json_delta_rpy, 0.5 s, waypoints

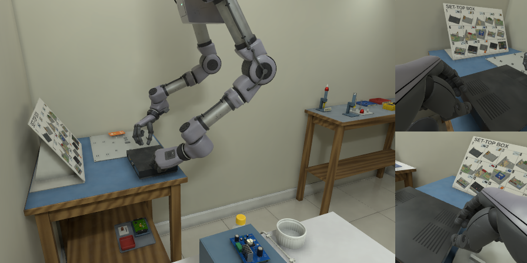R 249 -148 62, -1 45 -89, 89 40 20, 19, tips 15 28 124, 22 60 126, 5 63 125, -11 40 66, -27 37 59. L 179 90 61, 20 -61 -76, -98 -13 -15, 19, tips 15 -29 125, 22 -62 126, 5 -63 125, -11 -40 66, -27 -38 60. Base. Camera 188 1105 566, -14 -93 -34, -99 15 1

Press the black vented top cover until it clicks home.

{"right": {"position": {"x": -9.5, "y": 18.7, "z": -5.1}, "rotation": {"roll": -4.6, "pitch": 0.2, "yaw": 8.4}, "grip": 0.01, "thumb": {"thumb_x": 0.1, "thumb_y": 9.3, "thumb_z": 0.0}, "index": {"index_x": -1.2, "index_y": -8.5, "index_z": -0.4}, "middle": {"middle_x": 0.0, "middle_y": -9.5, "middle_z": 0.1}, "ring": {"ring_x": -0.2, "ring_y": 0.0, "ring_z": 0.1}, "little": {"little_x": -0.3, "little_y": 0.1, "little_z": -0.3}}, "left": {"position": {"x": 1.9, "y": -20.9, "z": 1.7}, "rotation": {"roll": 8.5, "pitch": -2.7, "yaw": -17.0}, "grip": 0.01, "thumb": {"thumb_x": 0.1, "thumb_y": -9.3, "thumb_z": 0.0}, "index": {"index_x": -1.5, "index_y": 10.9, "index_z": 0.2}, "middle": {"middle_x": 0.0, "middle_y": 9.5, "middle_z": 0.1}, "ring": {"ring_x": 0.0, "ring_y": 0.0, "ring_z": 0.1}, "little": {"little_x": 0.0, "little_y": 0.0, "little_z": 0.1}}, "base": {"forward": 0.2, "left": 0.0, "turn_left": 0.0}}
